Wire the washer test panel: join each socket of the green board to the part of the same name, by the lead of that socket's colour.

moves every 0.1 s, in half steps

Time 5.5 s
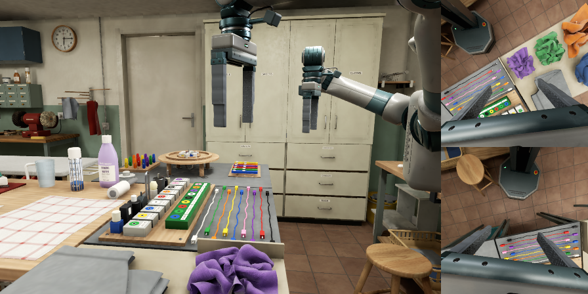C509 R585527521500600500453500412128e621475597 L509513410500600500453500412128e579453361

R504498502 L504498502
R502494502 L504492502
R502480502e498484498 L504478500e496482504
R502460500e498466498 L504460500e496464504
R504442500e498450498 L504442500e496448504
R504436500e498444498 L504434502e497442506
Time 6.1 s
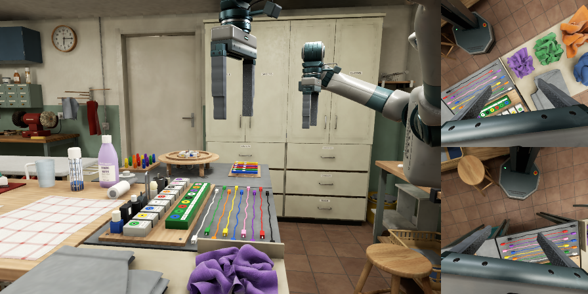C509 R584522521500600500453500412128e621470597 L509508410500600500453500412128e579449361

R504438502e498444498 L504436502e495442507
R504440502e498446500 L502438502e495444507
R504450502e498450500 L502450502e494448503
R502466502e496462502 L502464502e494458501
Re496480500
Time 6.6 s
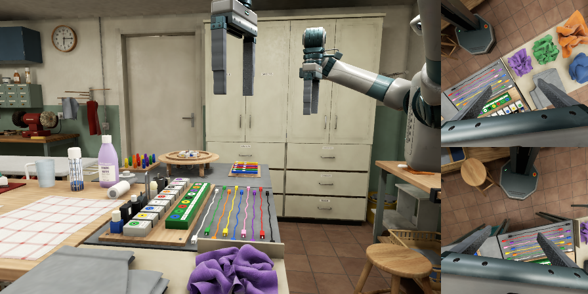C509 R585512521500600500453500412128e621458597 L509497410500600500453500412128e579437361

R502494500
hold
hold
hold
hold
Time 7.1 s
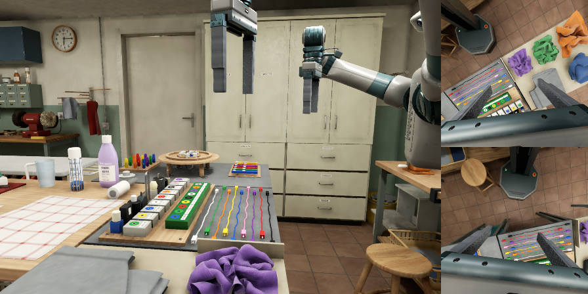C509 R584511521500600500453500412128e621457597 L509496410500600500453500412128e579436361

B503500503
R504498502 B511502512
L502498500 B523504524
B534506536
B542507545
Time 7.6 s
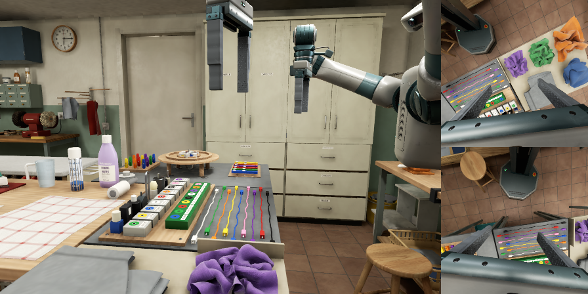C509 R571510517500600500460500408128e605458595 L505496400500600500460500408128e577436358

B548508551
B552509555
B553510556
B550510554
B545508549
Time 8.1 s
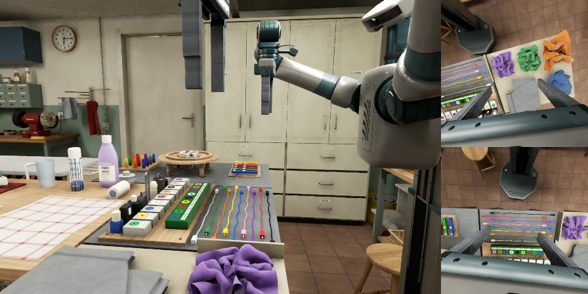C509 R538511502500600500478500402128e557457585 L495496374500600500478500402128e576436346

B538506541
B529505531
B517503519
hold
hold
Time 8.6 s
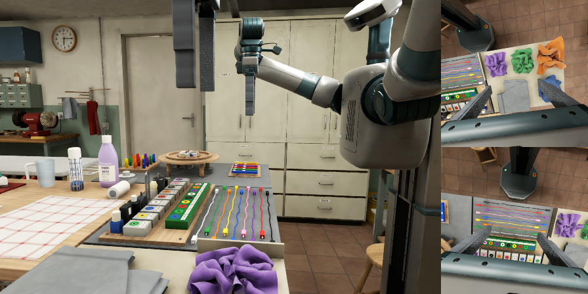C509 R526511493501600500486500401128e534457577 L493496363500600500486501401128e576436340

hold
hold
hold
hold
hold
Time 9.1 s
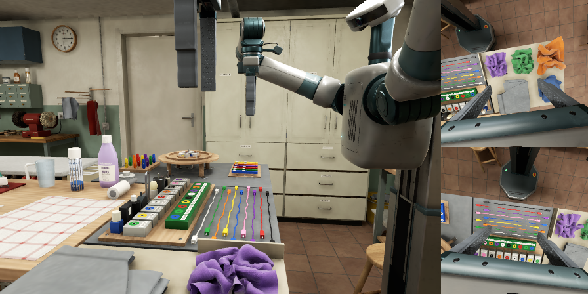C509 R526511493501600500486500401128e535458577 L493496363501600500486500401128e576436341

hold
hold
hold
hold
hold
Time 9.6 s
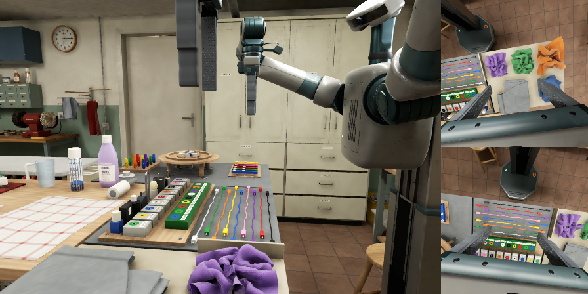C509 R526510494500600500486500401128e535457577 L494496363500600500486500401128e576436341

hold
L503498503
L504502501501500502500
L500508500501498502500
L499514498503496503500
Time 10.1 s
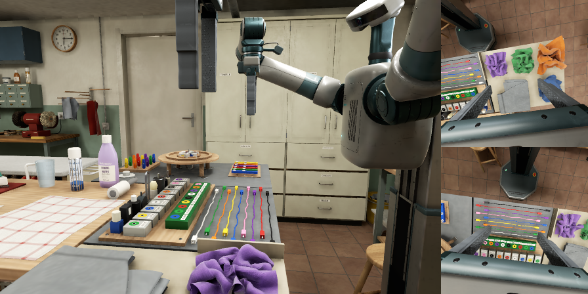C509 R527510494500600500486500401128e535457577 L494497363499600501486501401128e576437340

L495520497505496505500
L493528496508494508500
L491534494510494509500e507526479
L491540494512492509500
L489544495512492511500
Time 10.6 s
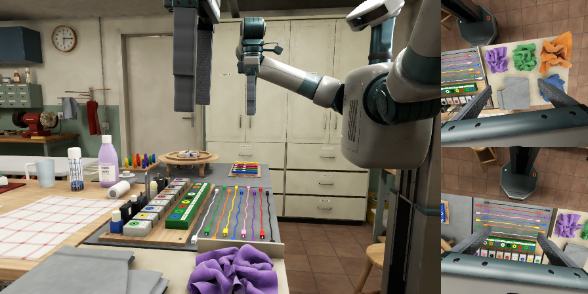C509 R526510494500600500486500401128e535457577 L491504361494600507490507401128e578441336

L488552499514492512500
L484556500515490514500e509546469
L483562502517490514500e512550468
L482566506519488515500e514556466
L481570512523488516500e513566464
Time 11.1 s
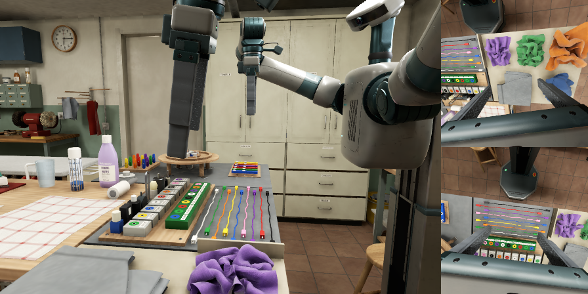C509 R526510494500600500486500401128e535457577 L487517361484597518496518402128e581451329

L479572518525488516500e513572464
L478576523526486519500e515578464
L476576531528486519500e514584466
L474576539530486520500e514594466
L471576544532486522500e511598470
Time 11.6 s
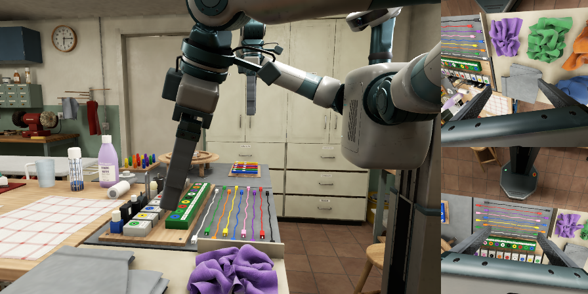C509 R526511494500600500486500401128e535458577 L482533367470589534502537407128e585468322

L467572550531486524500e513604472
L463570553533484526500e510608478
L457562560532486528500
L452556562533486533500
Re499500498 L445546567532488537500e501628494
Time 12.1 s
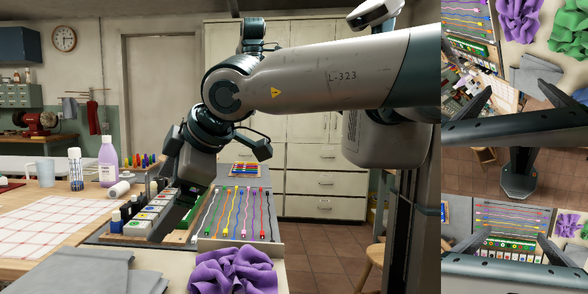C509 R526510494500600500486500401128e535458577 L472547378450571549502558418128e587489317

L439536574531488542500
L434522585530490546500e487644509
L431506599529492552500e477640519
L430486613529496558500e464638530
L436464631526502564500e451634542
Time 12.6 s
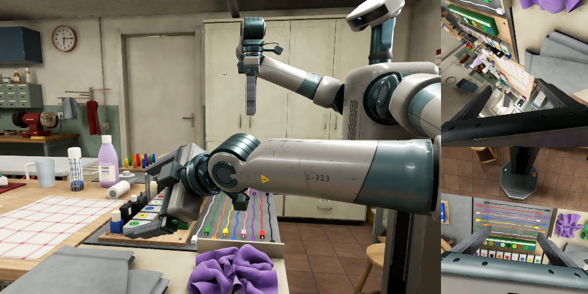C509 R526511494500600500486500401128e535457577 L458550397428538558483572432128e584516319

L445442643525508568500e440626551
L459422655519512573500e431608557
L474408658512514577500e421592561
L491398658505518580500e414572566
L506396654497518582500e413552563
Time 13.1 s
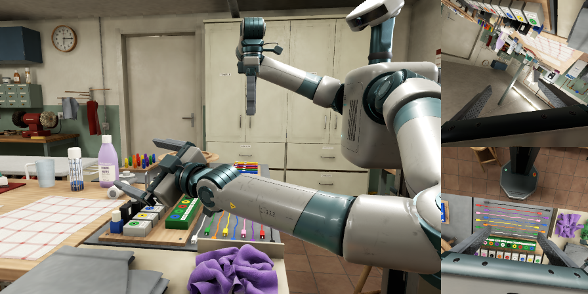C509 R526511494500600500486500401128e535457577 L450535426425493566444560443128e571538330

L522394656487520587500e409532562
L539396662479524594500e402516563
L549412646474522590500
L560428636470522589500
L571444632468524589500
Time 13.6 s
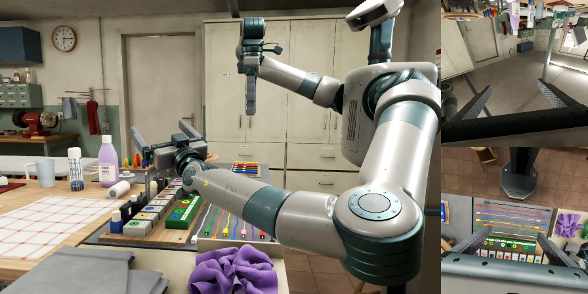C509 R526511494500600500486500401128e535457577 L457517454448465578415509448128e553542342

L582460631466526589500
L590478629464528588500
L598496624462530588500
L601516617462534588500
L602536605460536587500
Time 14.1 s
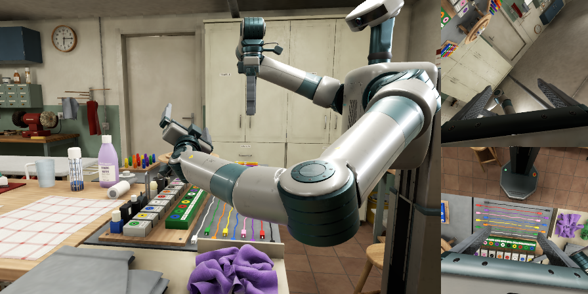C509 R526511494500600500486500401128e535457577 L477514482494468595425439474128e537535352

L601556592458540587500
L599574577457542584500
L595588560456546582500
L590602544456548580500
L584610526455552577500
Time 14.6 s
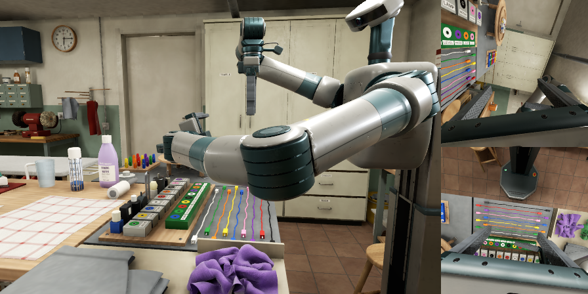C509 R526511494500600500486500401128e535457577 L496531496533505594472405515128e524523362

L578618509455556576500e447426559
L571620488454562573500
L563620470454566571500
L551616453453568567500
L538608437452570562500e461426567
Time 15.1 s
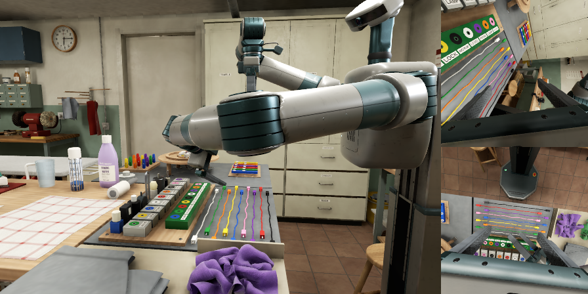C509 R526511494500600500486500401128e535457577 L509556492554554564534416543128e515509373

L523596423451572558500
L507582411450572556500
L492568405451572550500
L477552400450568546500e477434571
L464534401451566542500
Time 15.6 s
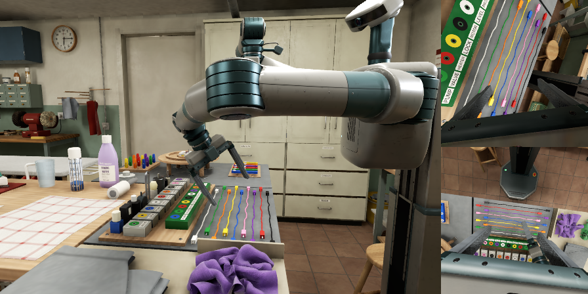C509 R526511494500600500486500401128e535457576 L509572473547587512580452536128e509494386

L456516403452560538500
L448502407452556536500
L445488415453552532500
L441478422454546528500
L443468431457540525500
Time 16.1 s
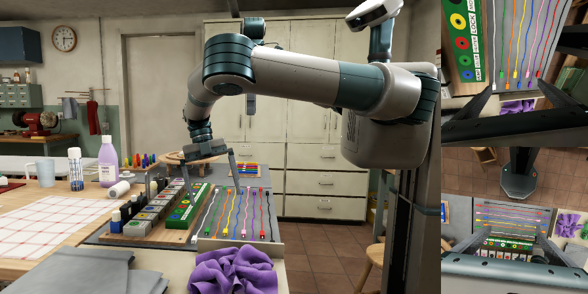C509 R526510494500600500486500401128e535457576 L498572456524593472597480514128e507482398

L445464439459536523500
L449460447464532520500
L453460456469528519500
L459460463472522516500
L466464471476518513500
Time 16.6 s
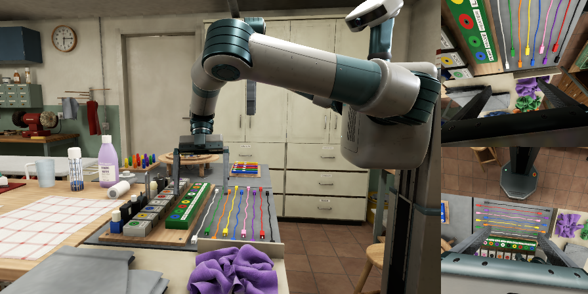C509 R526510494500600500486500401128e535457576 L486564444500583445600496494128e507474405

L473468477479514509500
L479472483484510508500
L488480489488508505500
L493488494
L499494498
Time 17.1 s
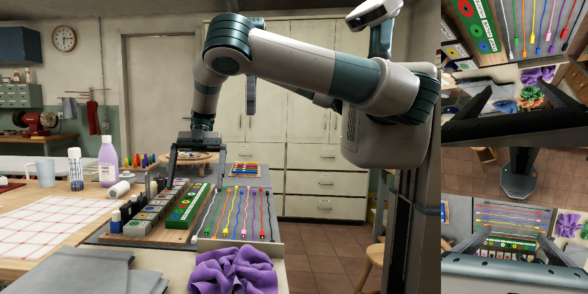C509 R526510494500600500486500401128e535457576 L483560441493578438599499487128e507471408

L500498498500500502500
hold
L502498500
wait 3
L504496501
hold
hold
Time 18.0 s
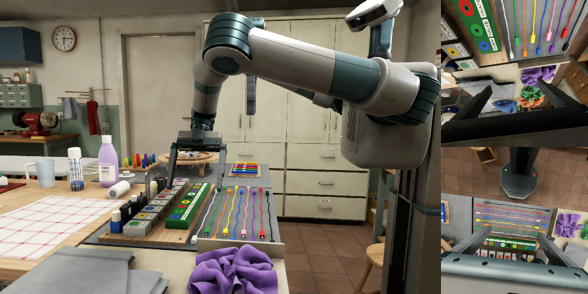C509 R526510494500600500486500401128e535457577 L483559441492578438599500488128e507471409

hold
R500510510501506502500 L504502499
R495522521501514506500 L503506497
R487542538502524511500 L503514495
R483556552503534515500 L502520492
R479568561506540518500 L504524493
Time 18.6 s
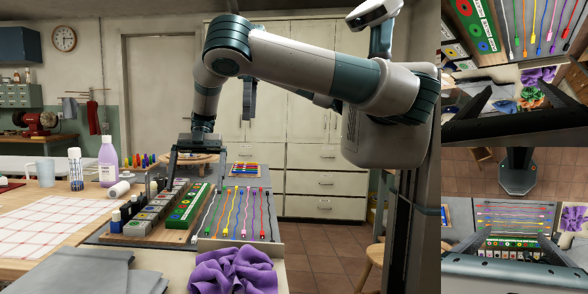C509 R524516499496600501475500403128e536459581 L483561441492578438599500488128e507472408

R478570567506544518500 L502524490
R476572566508544518500 L502524490
R475570568508544518460 L503522488500500500460
R475572568510544517460 L502522490500500500460
R477570569512544517460e503524521 L502522490500500500460
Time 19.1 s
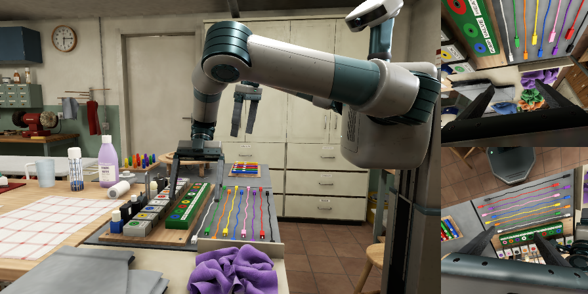C509 R519531513484598510446500416093e538465590 L483567438492578437599500488099e506475407

R477570569513544515460e501524515 L502522490500500500460
R478570567515544516460 L502522490500500500460
R478572567515544514464 L502522490500500500460
R476572566515546514500 L502522490500500500471
R475570568516546512500 L502522490
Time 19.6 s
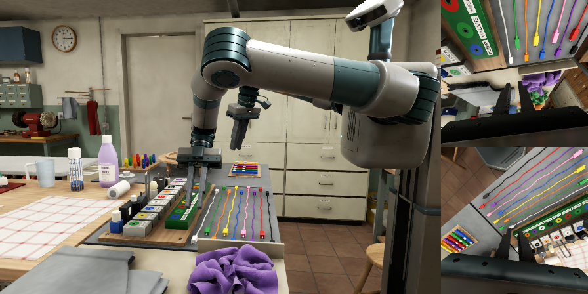C509 R514547527480595525422500438019e538470592 L483572437492578437599500488019e506478406

R475570568516546512500 L502522490
R477570569518544511500 L502522490
R477570569519544509500 L503522488
R476572566519544509500e484544488 L503522488
R476572566519544507500e484528482 L502524490
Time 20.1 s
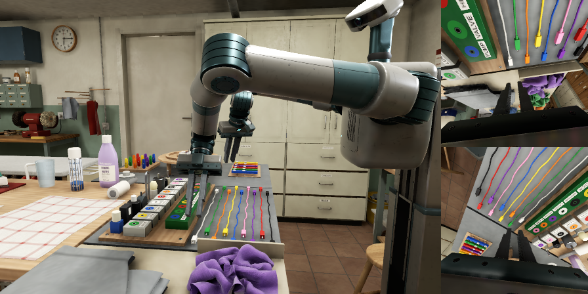C509 R509560539484590541407500463019e535479592 L483576435492578437599500488019e505481405

R476574566519544505500e482518473 L502524490
R474572566519544505500e480526471 L502526490
R472576565519544505500 L503528488
R473576561520542503500 L502530490
R472576555518538502500 L500532492
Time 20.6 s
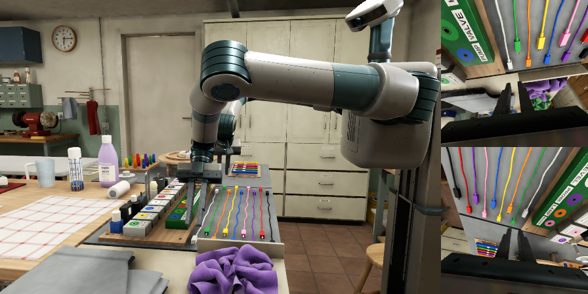C509 R503576553497583556400500494019e531486587 L483582433492578437599500488019e505485404

R475570543514530501500 L501534494
R481558526510520500500 L501534494
R488542514 L503530497
R497526503 L502520499
hold
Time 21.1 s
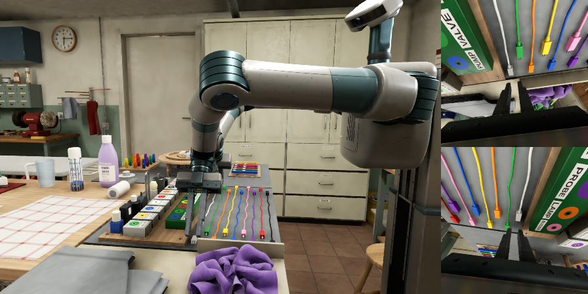C509 R498589560508577563401500512019e529496583 L483589431493578437599500488019e504490405

hold
hold
hold
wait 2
R502494500
hold
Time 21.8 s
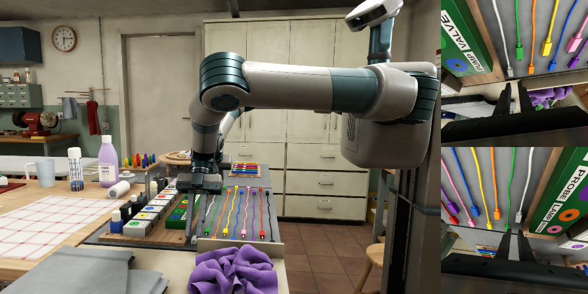C509 R498590560508578563401500512019e529496583 L483590432492578437599500488019e504490405

hold
R504498499
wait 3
R501508496 L500508498
R501518494 L501518496
R501524494 L499524496
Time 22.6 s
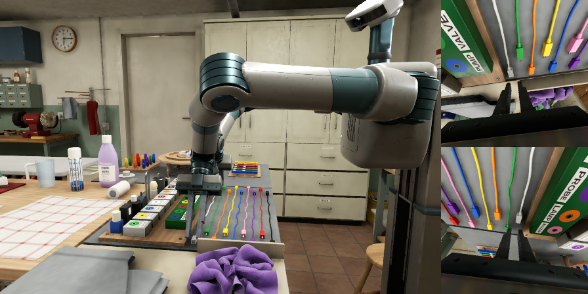C509 R499590560508578563401500512019e529497583 L483590431492578437599500488019e504491405

R500524498 L499524498
R496518499 L496516501
R494512499 L495512503
R493506494 L496506507
R497502487 L500504516
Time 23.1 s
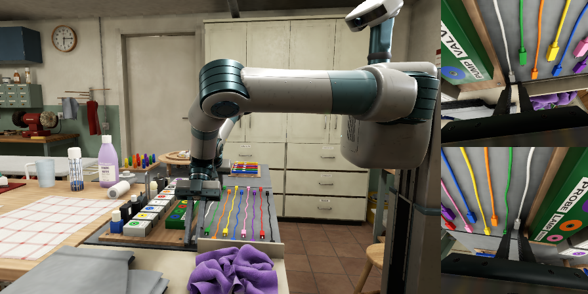C509 R498595559508577563401500512018e528500581 L482594431493577437599500488018e504494406

R494502472 L501504529
R493502459 L502502542e495506538
R494500455 L505500547e495502546
R496498458 L505498547e496502542
R497500468 L504498536
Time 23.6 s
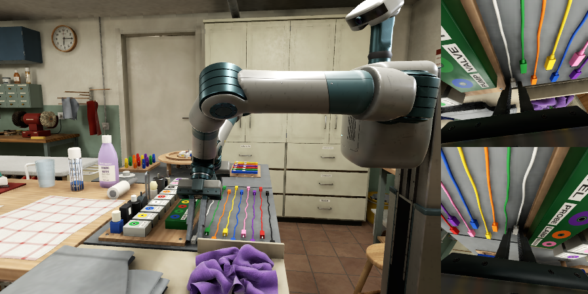C509 R497595553508577563401501513018e526501576 L483595437493577437599499488018e503494412

R499500479 L502498525
hold
L502500509
hold
R502498499498500501482 L501498506502500500482
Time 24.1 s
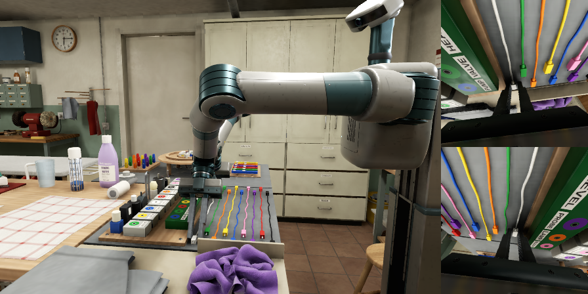C509 R497595550508577563401500512018e525501574 L483595440493577437599500488018e503495414

hold
L501498504
R502498500500500500500
hold
hold
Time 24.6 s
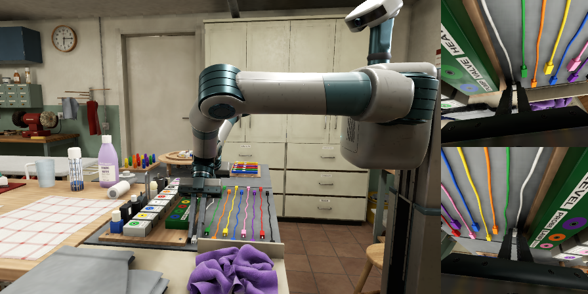C509 R497595550508578562401500513012e525501574 L483595441493578437599500488012e503495414

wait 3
L502500499
hold
hold
R502480499494500501500 L502480499506500499500
R505458497485500503500 L500460502515500497500
R512436493472502504500 L492438508528500496500
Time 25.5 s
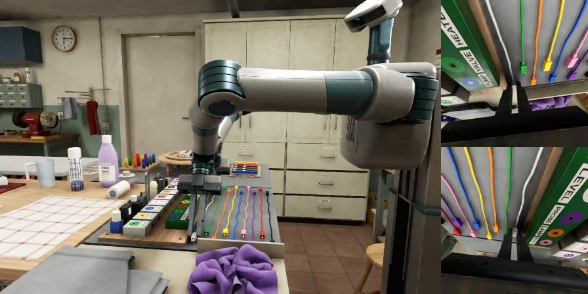C509 R497592550507581559401500512012e526499576 L483592441493580441599500488012e503493412

R521426489462506505500 L484430517538500495500
R520432486455508506500e544452591 L470436524547500495500
R512440484453512507500 L460446527548500495500
R502452484451512509500 L453456532548500495500
R494462484451514509500 L451464533548500495500
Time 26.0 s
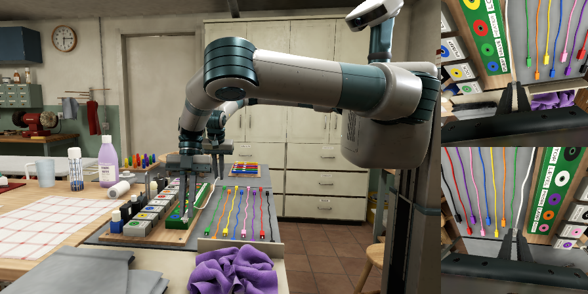C509 R499580547506594534402500518012e535490595 L477581445496594466599500488012e507485394

R489468485450514511500 L448470535551500494500
R485472486452514511500 L448472535551500494500
R481474483452514513500 L448476537550500496500
R480476481452514513500 L449476539550500496500
R478478478451514515500 L448478543548500495500
